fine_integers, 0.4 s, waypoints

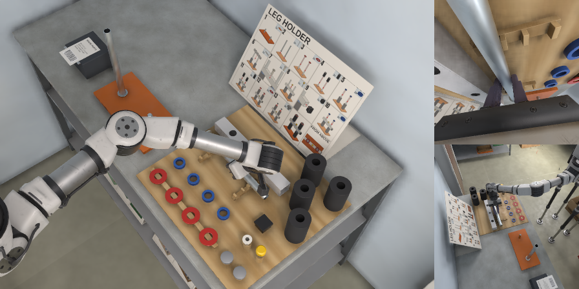R 863 -58 814, 4 57 -82, -100 7 0, 22. Camera 324 -583 2039, 37 41 -83, 74 -67 0
86261,-5848,81406,-18059,19258,5630,2169

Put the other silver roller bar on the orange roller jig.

86191,-5776,83818,-18258,19248,5422,1065
